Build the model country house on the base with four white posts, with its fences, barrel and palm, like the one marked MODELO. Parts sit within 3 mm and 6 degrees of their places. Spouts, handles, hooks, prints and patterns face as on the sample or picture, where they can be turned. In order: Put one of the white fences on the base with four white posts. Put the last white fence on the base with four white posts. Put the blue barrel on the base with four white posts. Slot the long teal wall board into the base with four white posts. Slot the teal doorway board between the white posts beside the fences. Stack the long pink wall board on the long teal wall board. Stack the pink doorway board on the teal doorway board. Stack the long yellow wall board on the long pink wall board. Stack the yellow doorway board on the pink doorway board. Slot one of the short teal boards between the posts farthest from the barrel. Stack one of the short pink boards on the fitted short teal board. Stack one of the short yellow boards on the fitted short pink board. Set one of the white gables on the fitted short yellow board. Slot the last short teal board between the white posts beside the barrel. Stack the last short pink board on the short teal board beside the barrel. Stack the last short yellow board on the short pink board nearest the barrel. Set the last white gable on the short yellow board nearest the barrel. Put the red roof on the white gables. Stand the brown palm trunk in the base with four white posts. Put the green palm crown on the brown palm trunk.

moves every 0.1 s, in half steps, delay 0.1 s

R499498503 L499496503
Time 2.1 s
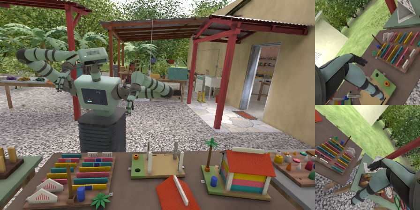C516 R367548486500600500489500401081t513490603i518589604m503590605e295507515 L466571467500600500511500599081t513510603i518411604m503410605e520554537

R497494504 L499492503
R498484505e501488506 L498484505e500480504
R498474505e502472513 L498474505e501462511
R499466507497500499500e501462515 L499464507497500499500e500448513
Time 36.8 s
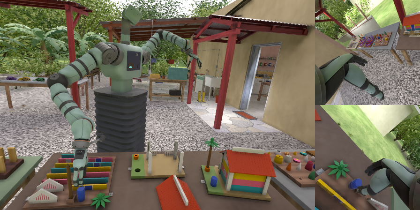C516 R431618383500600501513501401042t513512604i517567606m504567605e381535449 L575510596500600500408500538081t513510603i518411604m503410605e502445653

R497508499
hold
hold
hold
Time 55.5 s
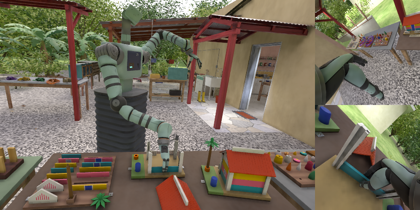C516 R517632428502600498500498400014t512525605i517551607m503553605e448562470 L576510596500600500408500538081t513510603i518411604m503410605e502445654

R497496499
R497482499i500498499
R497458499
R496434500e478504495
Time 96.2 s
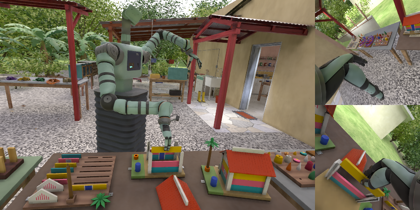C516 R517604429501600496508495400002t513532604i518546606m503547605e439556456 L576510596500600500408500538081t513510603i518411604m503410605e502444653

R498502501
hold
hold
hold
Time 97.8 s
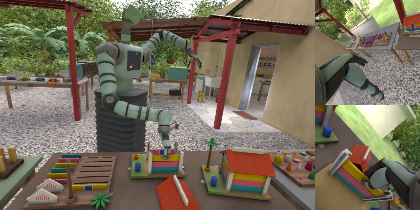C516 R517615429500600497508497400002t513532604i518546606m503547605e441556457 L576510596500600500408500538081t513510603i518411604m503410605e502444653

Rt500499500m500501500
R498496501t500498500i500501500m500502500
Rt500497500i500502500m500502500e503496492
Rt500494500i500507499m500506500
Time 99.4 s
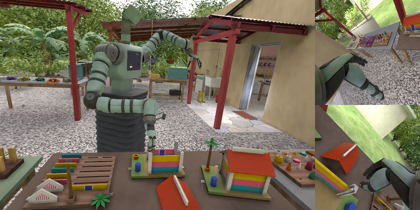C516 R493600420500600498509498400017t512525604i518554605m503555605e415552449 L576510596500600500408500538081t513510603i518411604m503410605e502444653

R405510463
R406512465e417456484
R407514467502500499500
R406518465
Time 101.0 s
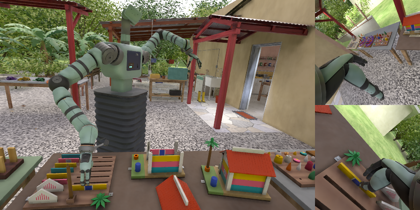C516 R432627396500600500512500401017t512525604i518554605m503555605e381536449 L576510596500600500408500538081t513510603i518411604m503410605e503444653

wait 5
R500496500
hold
hold
R500514500
R500530500t500502500i500498500m500497500
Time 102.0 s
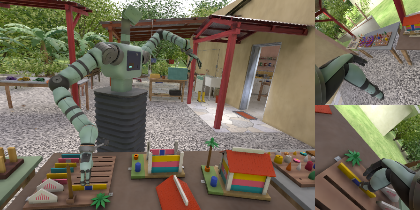C516 R432627396500600500512500401017t512525604i518554605m503555605e381535449 L576510596500600500408500538081t513510603i518411604m503410605e503444653

R503532501t500505500i500495500m500495500
R503526501m500494500
R500516500t500504500i500495500m500494500
R498506501t500504500i500495500m500494500
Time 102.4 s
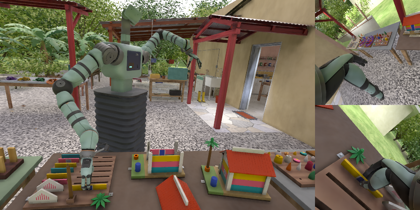C516 R433635396500600500512500401008t513529604i518550605m503549606e385541451 L576510596500600500408500538081t513510603i518411604m503410605e503444653

Rt500504500i500495500m500494500
Rt500499500i500495500m500499499
Rt500502499i500497500m500498499
Rt501507497i500497498m500497498
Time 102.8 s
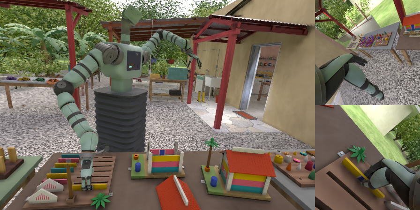C516 R432635396500600500512500401004t512530605i518546606m503546606e385541451 L576510596500600500408500538081t513510603i518411604m503410605e503444653

R501496502t501512496i499496497m501496498
R501490502t501513496i499494497m501495498
R501472502
R501454502t501511497e480466485
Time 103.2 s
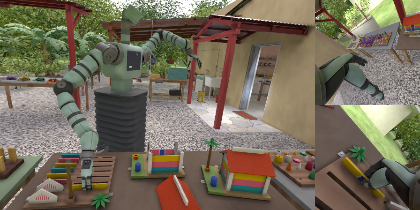C516 R433635396500600500512500401002t513531604i518546605m504546606e385541451 L576510596500600500408500538081t513510603i518411604m503410605e503444653

R511440510e477460484
R527432520e481464487
R545432534
R559438545
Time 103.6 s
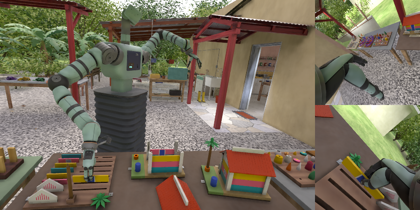C516 R437621399500600500512500401002t513532604i518546605m504546606e380533448 L575510596500600500408500538081t513510603i518411604m503410605e503444653

R569444552
R571448553
R574452554e525522497
R575454555e534528497
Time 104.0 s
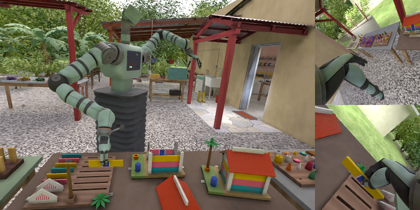C516 R450610409500600500512500401002t513532604i518546605m504546606e381535449 L576510596500600500408500538081t513510603i518411604m503410605e503444653

R576458557
R576460557
R576462557
R576466557e566550513
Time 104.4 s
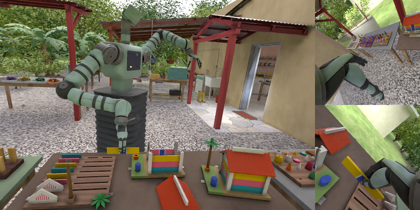C516 R467601422500600500512500401002t513532604i518546605m504546606e390543450 L576510596500600500408500538081t513510603i518411604m503410605e503444653

R578470558
R579474560
R579478560
R579482560e588538536
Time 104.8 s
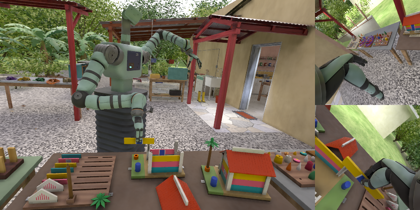C516 R484595435500600500512500401002t513532604i518546605m504546606e407555455 L576510596500600500408500538081t513510603i518411604m503410605e503444653

R579488560e588530536
R579494560502498499500e588524540
R576506557e580516538
R566518551e569506529
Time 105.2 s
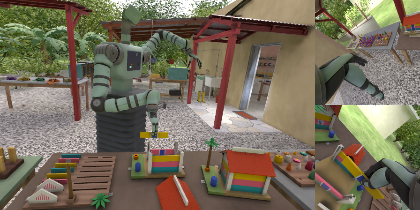C516 R505593450500600501512501401002t513532604i518546605m504546606e431564466 L576510596500600500408500538081t513510603i518411604m503410605e503444653

R542530533e542500513
R518534516e518498500
R504522505e505498497
Re501498497
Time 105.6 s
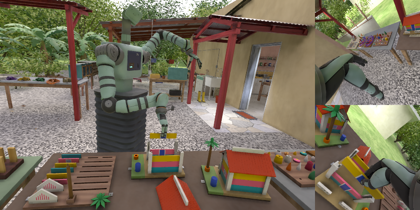C516 R513600456499600500513500401002t513532604i518546605m504546606e437564468 L576510596500600500408500538081t513510603i518411604m503410605e502444653

hold
hold
hold
hold
hold
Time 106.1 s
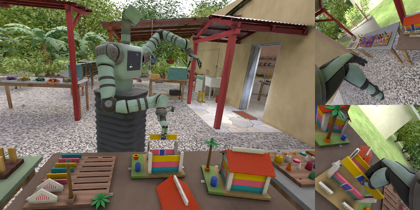C516 R514600456500600501513501401002t513532604i518546605m504546606e437563467 L576510596500600500408500538081t513510603i518411604m503410605e502444653

R496498500
hold
hold
hold
R497502499496496502500
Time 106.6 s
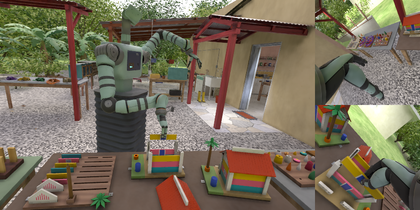C516 R513600456500600501513501401002t513532604i518546605m504546606e436563467 L576510596500600500408500538081t513510603i518411604m503410605e502444653

R497506499493492503500
R497506499
R497508499
R498512501
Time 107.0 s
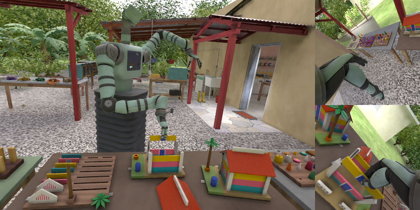C516 R513602456498600497516498401002t513532604i518546605m504546606e436563466 L576510596500600500408500538081t513510603i518411604m503410605e502444653

R498514501
R500508500500498500500
R499500498
R497496499
